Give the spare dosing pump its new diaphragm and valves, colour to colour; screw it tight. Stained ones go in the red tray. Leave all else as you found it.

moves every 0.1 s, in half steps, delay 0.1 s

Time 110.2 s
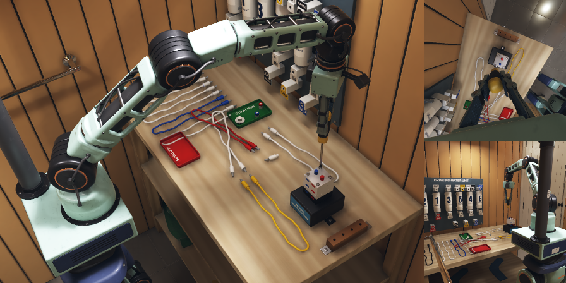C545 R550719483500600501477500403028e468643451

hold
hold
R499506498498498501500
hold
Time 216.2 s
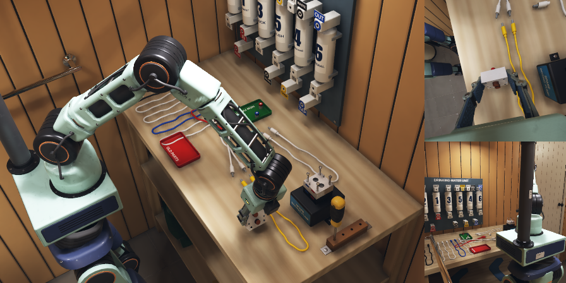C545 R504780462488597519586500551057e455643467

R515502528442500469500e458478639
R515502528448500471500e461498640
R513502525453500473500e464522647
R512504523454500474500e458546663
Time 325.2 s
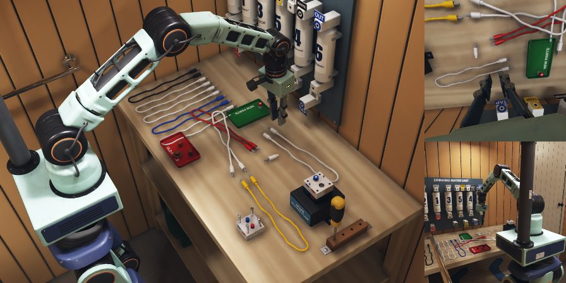C545 R524771552505600503438500578022e456660507

R469526608502510499500
R468526606502510499500
R470526601503510497500
R474522586503510497500
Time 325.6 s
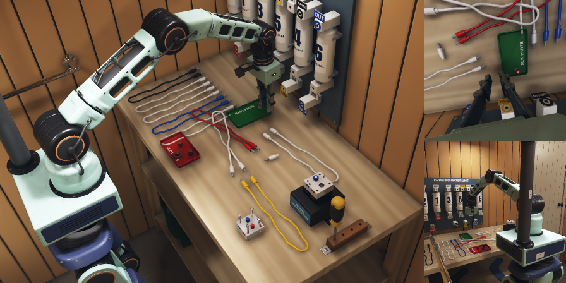C545 R517776575506600504444500583022e453670520

R480516568501508497500
R490508537
hold
hold
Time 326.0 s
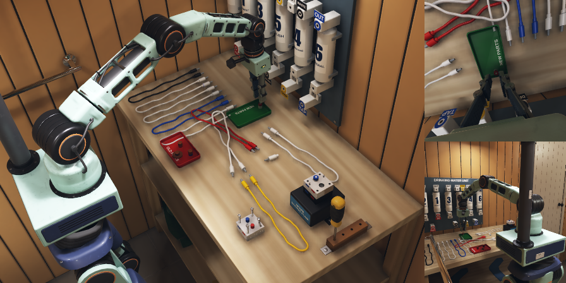C545 R513779587508600504448501586022e451676526

hold
R501516502
R499530503
R499538503
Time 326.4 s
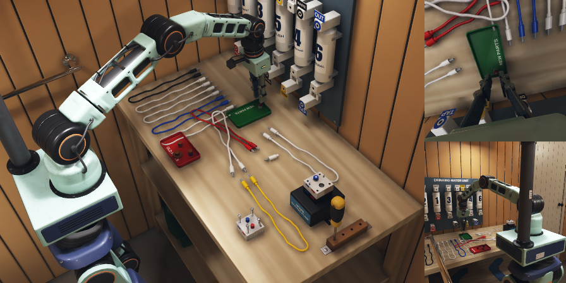C545 R513782587508600504448501586022e451677526

R499534503
R500522500
R500508500
hold
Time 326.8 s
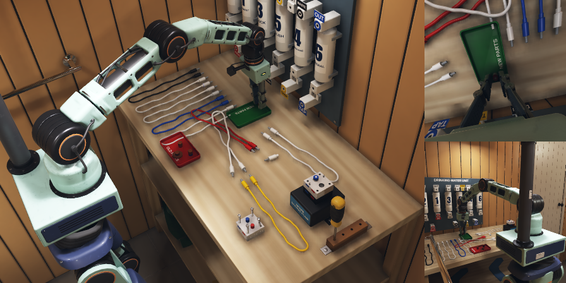C545 R513787587508600504448501586022e452681527

R500500500503500501478
R500500500
R500500500500500500500
hold
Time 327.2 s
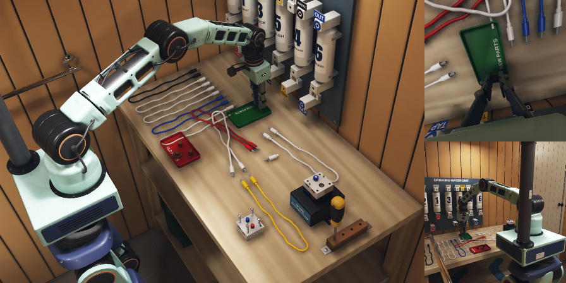C545 R513787587507600505448499586014e452680526

R500500500
hold
hold
hold
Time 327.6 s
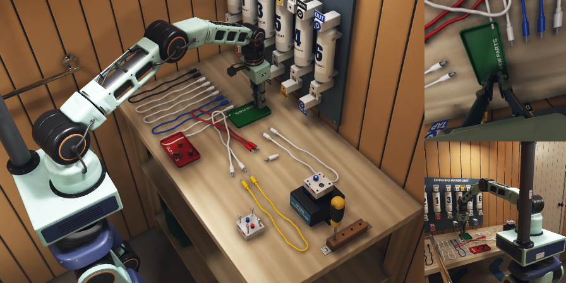C545 R513787587507600505448500586013e452680527

R500476500
R501454493500498500500
R510444463500488500500
R522448427500478500500
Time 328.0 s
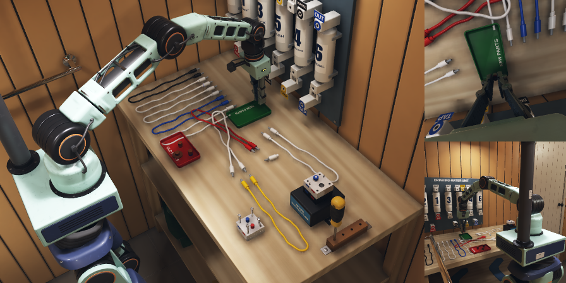C545 R514780584508600505445500583013e452673524

R531456401501472502500
R533468391499470503500
R534474389498468501500
R534476389498466501500
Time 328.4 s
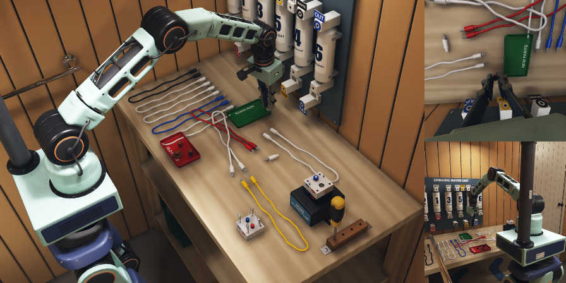C545 R521772562506600507428500569013e456660508

R534474384500466500500
R535474386500466500500
R536474388498466501500
R533476391498468501500
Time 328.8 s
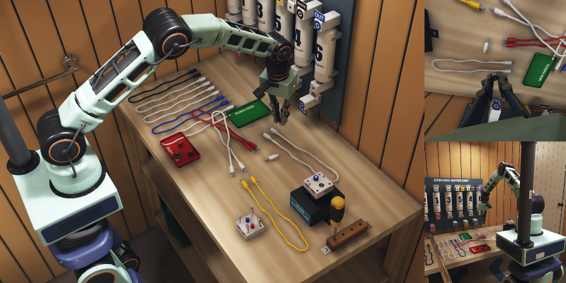C545 R528766540505600508414500550013e459655495

R534476389500468500500
R533476387500466500500
R536474388500466500500
R536474388498466501500e512508429
